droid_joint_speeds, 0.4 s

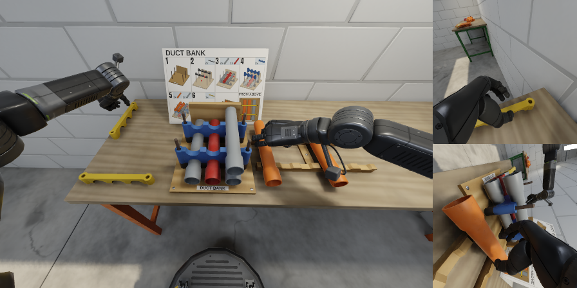R joints 96 66 -86 122 87 -41 -45, 501 -168 75, 58 3 -82, 0 100 3, 49, tips 15 14 124, 24 79 126, 6 79 125, -10 40 66, -21 39 60. L joints 109 40 -107 62 56 -75 128, 723 433 78, 48 -2 -87, -2 -100 1, 30, tips 15 -24 124, 24 -69 126, 6 -69 126, -10 -40 66, -21 -39 60. Torso joints 172. Base. Head 1 39. Camera 169 1 448, 65 1 -76, 1 -100 0

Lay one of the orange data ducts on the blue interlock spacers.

[-0.13, 0.00, -0.05, -0.01, -0.13, 0.12, 0.00, 0.48, 0.000, 0.000, 0.000, 0.000, 0.000, 0.000, 0.000, 0.000, 0.000, 0.000, 0.000, 0.000, 0.000, 0.000, 0.000, 0.00, 0.00, 0.00, 0.00, 0.00, 0.00, 0.00, 0.69, 0.000, 0.000, 0.000, 0.000, 0.000, 0.000, 0.000, 0.000, 0.000, 0.000, 0.000, 0.000, 0.000, 0.000, 0.000, 0.000, 0.000, 0.000, 0.000, 0.00, 0.00]
